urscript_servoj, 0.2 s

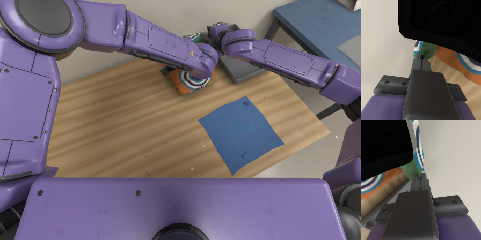R joints 77 45 92 101 -133 -45 -25, 659 -90 191, 77 38 -51, 45 22 86, 6. L joints 116 -5 49 89 -88 -93 65, 604 23 186, 77 38 -51, -46 -23 -86, 6. Torso joints 742. Base. Head 0 66. Camera 110 0 654, 41 0 -91, 0 -100 0
servoj([1.3523, 0.7873, 1.6117, 1.7692, -2.3147, -0.7778, -0.4296]) # right
rq_move(238) # right
servoj([2.0253, -0.0957, 0.8493, 1.5513, -1.5399, -1.6171, 1.1318]) # left
rq_move(239) # left
set_torso([0.742])
set_base([0.000, 0.000, 0.0000])
set_head([0.0015, 1.1529])

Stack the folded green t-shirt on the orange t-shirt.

servoj([1.3065, 0.8457, 1.6115, 1.8390, -2.3948, -0.7605, -0.3944]) # right
rq_move(244) # right
servoj([2.0109, -0.1356, 0.8406, 1.5740, -1.5284, -1.6586, 1.2091]) # left
rq_move(241) # left
set_base([0.000, 0.000, 0.0001])
set_head([0.0022, 1.1509])
